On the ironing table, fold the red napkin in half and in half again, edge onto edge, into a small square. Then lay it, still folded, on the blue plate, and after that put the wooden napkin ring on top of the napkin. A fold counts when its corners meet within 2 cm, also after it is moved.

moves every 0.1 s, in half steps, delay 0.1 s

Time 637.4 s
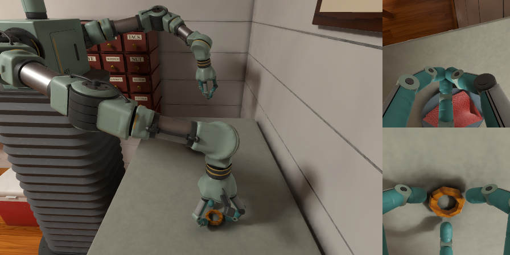C528 R514619352500600500406500534056t500464637i530518637m469518637e445541357 L520587502518598512594479526000t500506646i506495647m493495647e458504538

hold
hold
hold
hold
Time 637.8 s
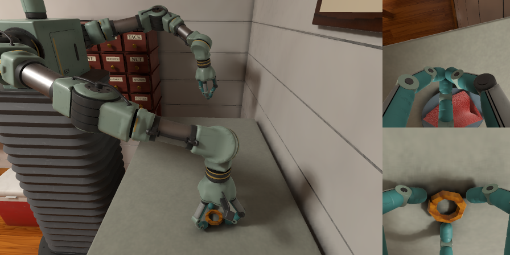C528 R514621352500600500406500534056t500464637i531518637m469518637e446543359 L520587502518598512594479526000t500506646i506495647m493495647e458504538

Rt500502499i496497496m504498496
R492500502t500505496i495497496m505497496 L498498501
R492502502
Ri496498498m504498498
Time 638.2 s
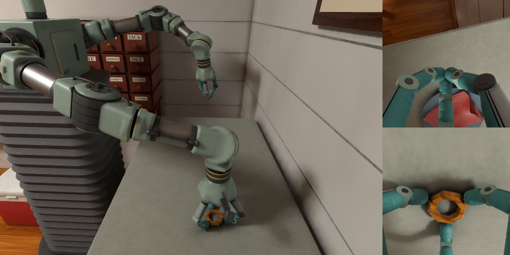C528 R514621352500600500406500534049t500468634i528516634m472516634e446543359 L520587501518598512594479526000t500506646i506495647m493495647e458504538

Rt500500501i500500499m501500500
R495498503t500499503i497498499m503498499
R495500503t500501502i496498499m504498499
R495502503i495497497m506497497
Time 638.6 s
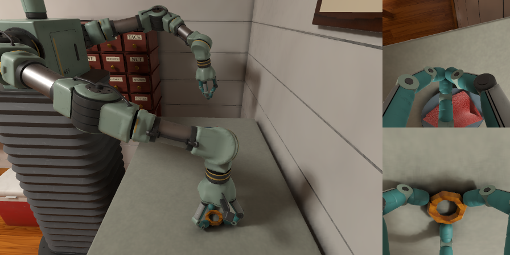C528 R514622352500600500406500534047t500468635i527515633m473515633e446543359 L520587501518598512594479526000t500506646i506495647m493495647e458504538

Rt500503497i494497498
R493504504i495497498
hold
hold
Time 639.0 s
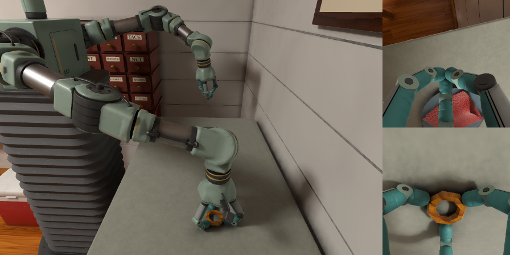C528 R514622352501600500406500534045t500468633i527514632m474515632e446543359 L520587501518598512594479526000t500506646i506495647m493495647e458504537

R492502502 Li496503497
hold
Li496503498
R492504502
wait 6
R492506502
Ri495498499m504498500
hold
hold
R494488502 Li495503497
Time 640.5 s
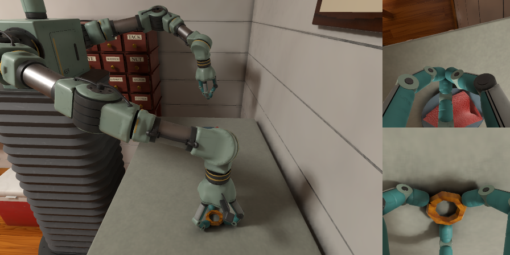C528 R514622352501600500406500534046t500468633i527514632m474515632e446544360 L520587502518598512594479526000t500506646i506495647m493495647e458504537

R494478502
R495456503
R493434506
R493412514
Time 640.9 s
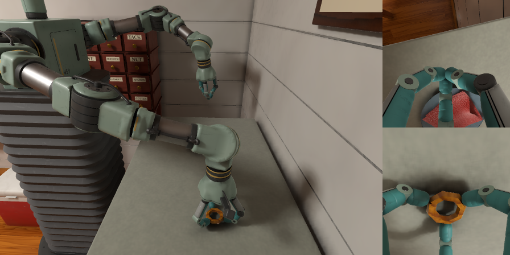C528 R514619352500600501406500534046t500468633i526515633m473515633e446542358 L520587501518598512594479526000t500506646i506495647m493495647e458504537

R493400529m505497497
R496412555500492500500
R497432582500486500500
R500460608500478500500
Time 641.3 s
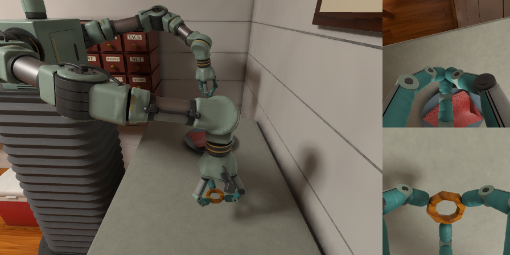C528 R514604357501600500405500532045t500468633i526515633m474514633e444533353 L520587501518598512594479526000t500506646i506495647m493495647e458504538

R500478624500474500500
R499488635500472500500
R498492637499472502500
R499494641501474502500
